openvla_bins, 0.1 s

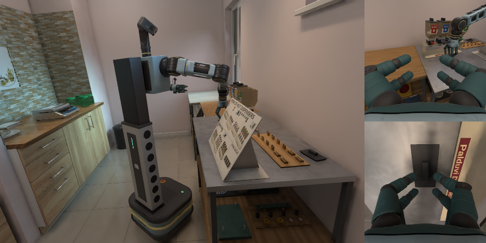R 314 -34 1473, 8 95 30, 100 -8 -2, 30, tips 19 -23 131, 19 23 131, -19 23 131, -19 -23 131. L 38 -287 1701, 95 15 -27, -30 31 -90, 48, tips 19 32 115, 19 -32 115, -19 -32 115, -19 32 115. Base. Camera 494, -9 -95 -30

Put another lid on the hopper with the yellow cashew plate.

129 131 129 128 128 128 19 128 130 128 128 125 128 128 125 128 128 131 128 128 128 128 128 128 128 108 128 128 128 128 128 128 128 128 128 128 128 128 128 128 128
